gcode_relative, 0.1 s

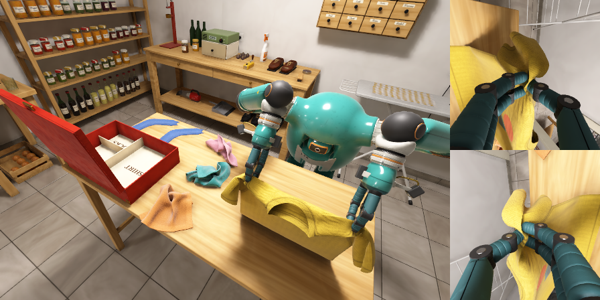R 711 -139 286, 53 1 -85, -85 1 -53, 0, tips 0 -8 145, 12 3 146, -12 4 147. L 713 136 286, 54 0 -84, 84 -1 54, 0, tips 0 9 146, 12 -4 147, -12 -4 146. Base. Camera 1116 -7 714, -68 -37 -63, -51 86 5

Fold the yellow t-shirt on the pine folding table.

T1 G91 G1 X3.0 Y0.2 Z11.1 A-0.2 B-1.7 C0.0 S0.0
T2 G91 G1 X2.9 Y-0.2 Z11.3 A0.0 B-1.5 C0.0 S0.0
